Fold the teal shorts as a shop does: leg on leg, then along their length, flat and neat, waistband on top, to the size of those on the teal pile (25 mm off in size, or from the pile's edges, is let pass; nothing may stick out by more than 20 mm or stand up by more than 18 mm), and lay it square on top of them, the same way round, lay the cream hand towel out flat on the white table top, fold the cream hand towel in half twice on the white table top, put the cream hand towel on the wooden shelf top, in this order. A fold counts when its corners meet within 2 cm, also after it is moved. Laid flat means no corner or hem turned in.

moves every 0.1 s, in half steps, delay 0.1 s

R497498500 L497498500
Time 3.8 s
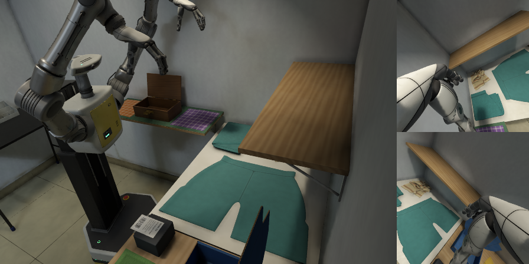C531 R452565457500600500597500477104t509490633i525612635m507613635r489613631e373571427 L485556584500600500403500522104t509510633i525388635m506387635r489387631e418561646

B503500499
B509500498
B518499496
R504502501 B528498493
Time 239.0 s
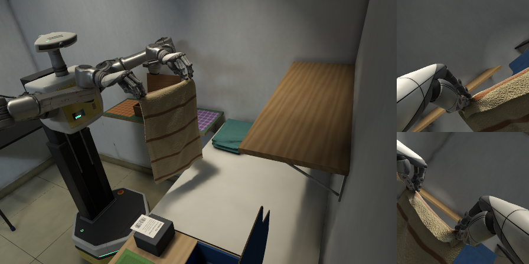C531 R436595480564574480571433477000t517539635i526555636m510557637r488551632e333578423 L479595519550574456444567549000t517457634i526445636m505446635r489449631e442588643

Rt506543477 Lt505460478
Rt506543477 Lt505460478
Rt506543477 Lt505460478
Rt506543477 Lt505460478
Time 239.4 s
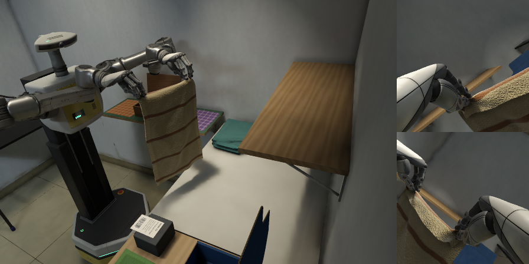C531 R436595480564574480571433477000t517539635i526555636m510557637r488551632e333578423 L479595519550574456444567549000t517457634i526445636m505446635r489449631e442588643

Rt506543477 Lt505460478
Rt506543477 Lt505460478
Rt506543477 Lt505460478
Rt506543477 Lt505460478
Rt506543477 Lt505460478
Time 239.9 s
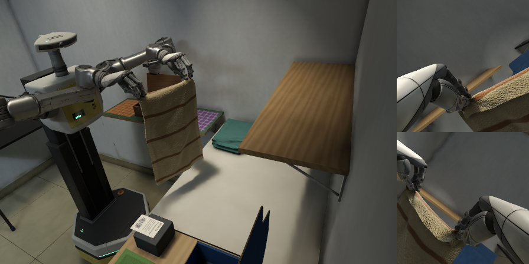C531 R436595480564574480571433477000t517539635i526555636m510557637r488551632e333578423 L479595519550574456444567549000t517457634i526445636m505446635r489449631e442588643

Rt506543477 Lt505460478
Rt506543477 Lt505460478
Rt506543477 Lt505460478
Rt506543477 Lt505460478
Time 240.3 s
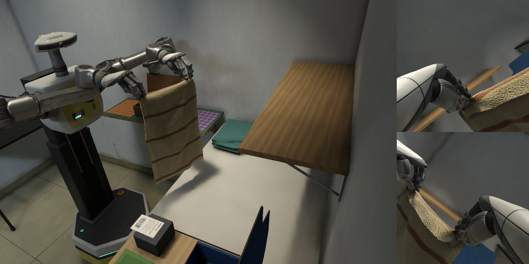C531 R436595480564574480571433477000t517539635i526555636m510557637r488551632e333578423 L479595519550574456444567549000t517457634i526445636m505446635r489449631e442588643

Rt506543477 L496498502t505460478
R493500500502500504500t506543477 L486500505503498502500t505460478
R488502499503498510500t506543477 L473502510505498506500t505460478
R482502497504498515500t506543477 L454504516509496511500t505460478
R478506496505498521500t506543477 L440506521512496514500t505460478
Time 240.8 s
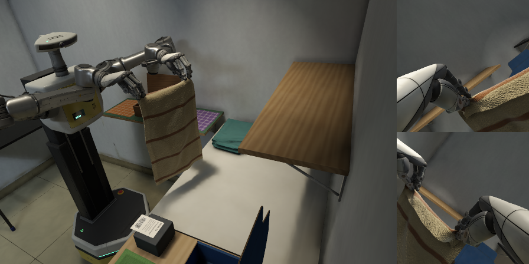C531 R435596480561577481573436477000t517539635i526555636m510557637r488551632e332577423 L476596520549576458442565550000t517457634i526445636m505446635r489449631e442587643

R476512495507498525500t506543477 L431510524516494516500t505460478e490464503
R476518495509496526500t506543477 L431516527514494518500t505460478e488462499
R479522495508496523500t506544477 L439522523514494518500t505460478
R485526497506498519500t506544477 L454528516514496515500t505460478
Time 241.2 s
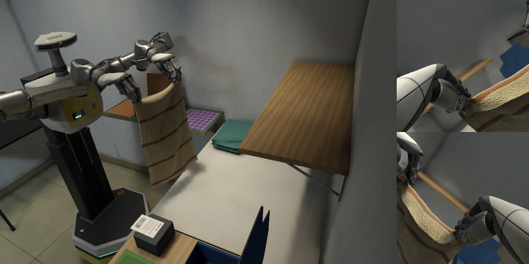C531 R430599479548587486583450476000t517539635i526554636m510557637r488551632e327573423 L463599526541585467434553553000t517457634i526445636m505446635r489449631e440580644

R492530497503498512500t506544477 L470532508511498513500t505460478
R497536498501498508500t506544477 L486536502506500509500t505460478
R497542498503498507500t506544477 L493542500505500506500t505460478
R496550499501498506500t506544477e506522495 L494550501504500505500t505460478
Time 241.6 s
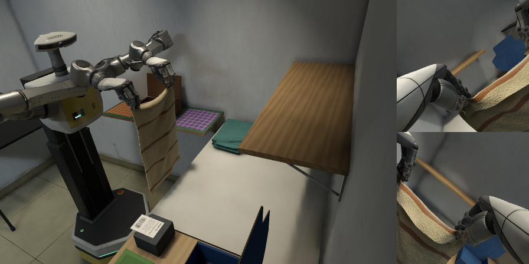C531 R428606478539592490588460476000t517539635i526554636m510557637r488551632e326574422 L456606528534590474428543555000t517457634i526445636m505446635r489449631e440579643

R496556499499500504500t506544477e510528493 L494556501504500505500t505460478
R497562500500500503500t506544477e513534492 L493562503t505460478
R498568499502498504500t506544477e511540491 L494568501503500502500t505460478
R498574499t506544477e513548489 L496574499503500502500t505460478
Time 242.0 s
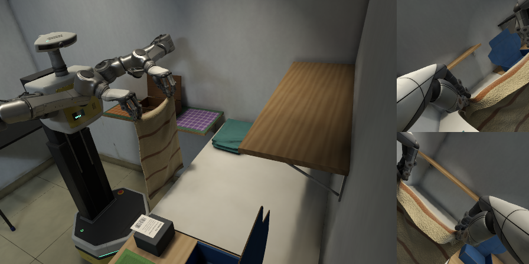C531 R428619478536593490590463476000t517539635i526554636m510557637r488551632e327580421 L455619528531592476427539556000t517457634i526445636m505446635r489449631e442585642

R498576499t506544477e514550491 L496576499503500502500t505460478
R497580500t506544477e513552489 L494578501502500504500t505460478
R497580500500498503500t506544477 L494580501t505460478
R497580500t506544477 L496580502500500503500t505460478e509554491
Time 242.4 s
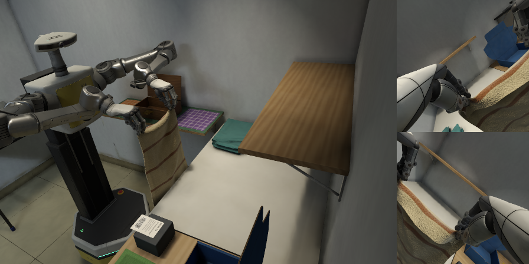C531 R428635477534593491591464477000t517539635i526554636m510557637r488551632e330590419 L454635528529593478426536557000t517457634i526445636m505446635r489449631e445594640

R497580500500498503500t506544477 L497580500502500504500t505460478e507550487
R497580500t506544477 L497580500t505460478e505552489
R498578499500500503500t506544477 L497578500503500502500t505460478e505550489
R497574500502500504500t506544477 L497574500503500502500t505460478
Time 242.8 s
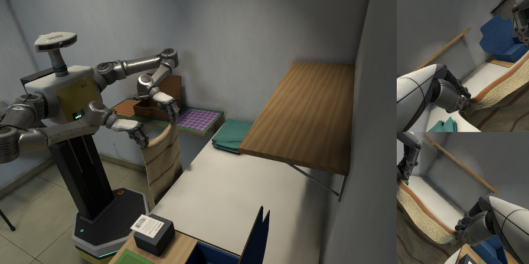C531 R427653477533594492592466478000t517539635i526554636m510557637r488551632e332602418 L454653528527594479425534557000t517457634i526445636m505446635r489449631e446606639

R497570500502500504500t506544477 L499572502502500504500t505460478
R500570500502500504500t506544477 L500570500504500505500t505460478
R508566496501498506500t506544477e511536505 L507566497505500506500t505460478e502530487
R515564493501498508500t506544477e519526508 L513564492505500506500t505460478
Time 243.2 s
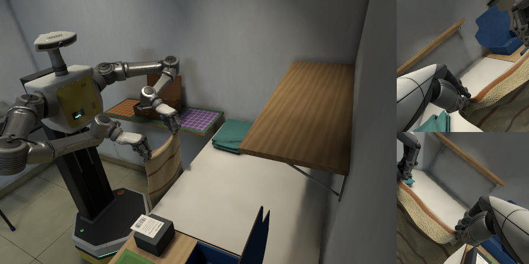C531 R427669477530595493593469478000t517539635i526554636m510557637r488551632e334613418 L454669528524595482424531558000t517457634i526445636m505446635r489449631e447616637

R521564488503500510500t506544477e520526510 L521562488504500508500t505460478
R528564485503500510500t506544477 L528562485506500509500t505460478
R533562482503500510500t506544477 L534560483506500509500t505460478
R536558481502500511500t506544477 L536560481507500507500t505460478
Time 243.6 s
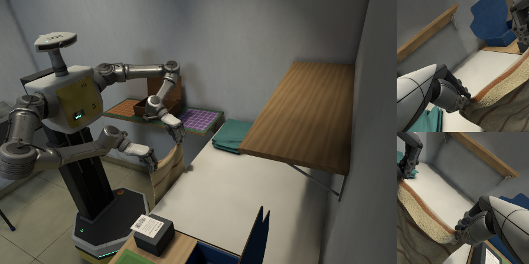C531 R432684475523597495595476478000t517539635i526554636m510557637r488551632e337619419 L458684525519597486423524559000t517457634i526445636m505446635r489449631e447622633

R538556481502500511500t506544477 L537556480507500507500t505460478
R538552481503500510500t506544477e533516519 L538554478506500509500t505460478e504516464
R540548479503500510500t506544477e533514519 L540550479504500508500t505460478e503514465
R540546479501500508500t506544477e535516520 L540546479505500506500t505460478e501514464
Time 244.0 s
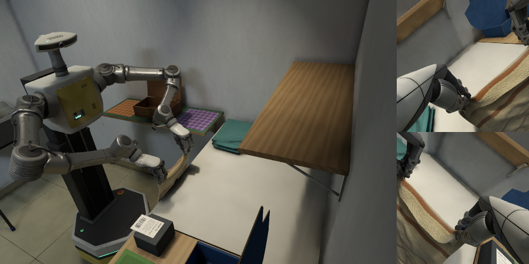C531 R440697471515599497596485477000t517539635i526554636m510557637r488551632e343623423 L466697521512599491422515560000t517457634i526445636m505446635r489449631e448627627

R542544479501500508500t506544477e537516524 L542544479505500506500t505460478e502516460
R545542476501502508500t506544477e540514526 L546540477505500506500t505460478e501514454
R549540473501502508500t506544477e543512529 L549540473505500506500t505460478e499512453
R551536473503500507500t506544477e544514532 L550538472505500506500t505460478
